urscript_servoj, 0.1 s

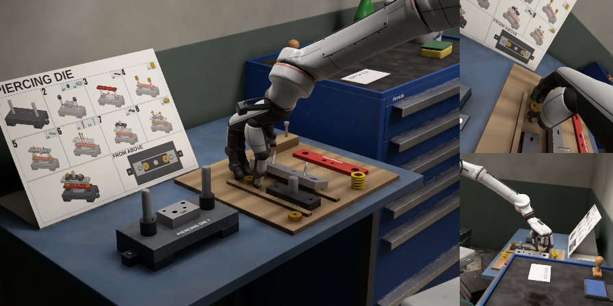R joints -26 9 112 -42 34 42, 612 225 33, 0 -1 -100, 100 0 0, 33, tips 21 39 177, 34 94 178, 9 94 178, -14 57 94, -30 55 85. Torso joints 358. Base. Camera -554 966 645, 80 -47 -38, -51 -86 -1
servoj([-0.4552, 0.1540, 1.9530, -0.7292, 0.5978, 0.7328])
rq_move(193)
set_thumb([0.021, 0.039, 0.177])
set_index([0.034, 0.094, 0.178])
set_middle([0.009, 0.094, 0.178])
set_ring([-0.014, 0.057, 0.094])
set_little([-0.030, 0.055, 0.085])
set_torso([0.358])
set_base([0.000, 0.000, 0.0000])

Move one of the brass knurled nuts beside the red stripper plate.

servoj([-0.4556, 0.1541, 1.9541, -0.7322, 0.5965, 0.7368])
rq_move(214)
set_thumb([0.021, 0.045, 0.177])
set_index([0.034, 0.088, 0.178])
set_middle([0.009, 0.088, 0.178])
